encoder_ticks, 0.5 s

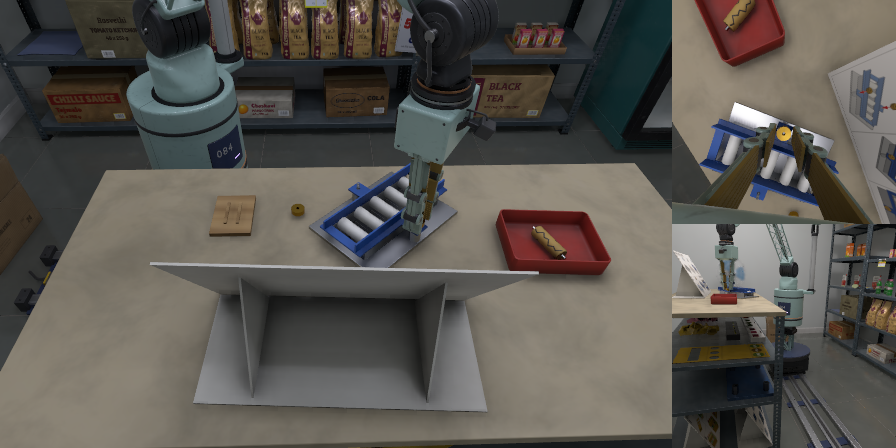R joints 12 35 98 0 47 -12, 801 -160 924, 0 0 -100, 1 -100 0, 32. Torso joints 18. Base. Camera 997 -743 1495, -38 59 -71, 84 55 1
2181,2451,3160,2046,2581,1909,32,18,0,0,2048

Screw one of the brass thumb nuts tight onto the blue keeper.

2181,2451,3160,2047,2580,1374,32,18,0,0,2048
